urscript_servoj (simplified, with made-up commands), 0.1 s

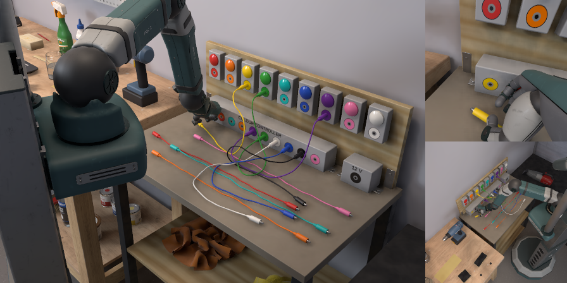R joints -45 72 88 -28 45, 494 483 882, -9 51 -86, 98 18 0, 8, tips 18 30 107, 18 64 108, 7 44 74. Torso joints 824. Base. Camera -62 -852 1656, 35 79 -51, 91 -41 -1
servoj([-0.7861, 1.2629, 1.5445, -0.4862, 0.7883])
rq_move(233)
set_thumb([0.018, 0.030, 0.107])
set_index([0.018, 0.064, 0.108])
set_middle([0.007, 0.044, 0.074])
set_torso([0.824])
set_base([0.000, 0.000, 0.0000])

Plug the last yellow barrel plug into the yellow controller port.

servoj([-0.7858, 1.3078, 1.5104, -0.4965, 0.7880])
rq_move(232)
set_middle([0.007, 0.044, 0.073])
